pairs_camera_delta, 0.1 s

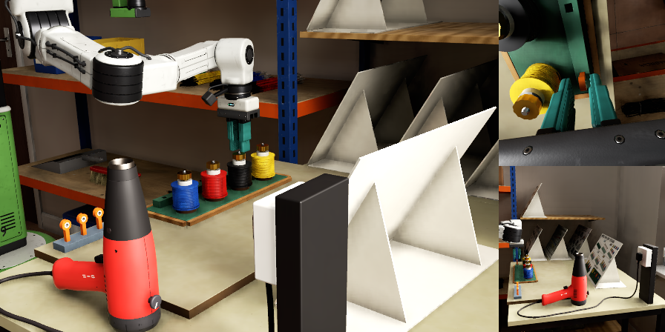R -24 -49 1543, 3 96 28, -79 -15 60, 22. Base. Camera 484, -3 -96 -28

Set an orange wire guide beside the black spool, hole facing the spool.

position x=-21 y=-15 z=-32 rotation rx=+0.0 ry=+0.0 rz=+0.1 | base forward=+0 left=+0 turn_left=+0.0
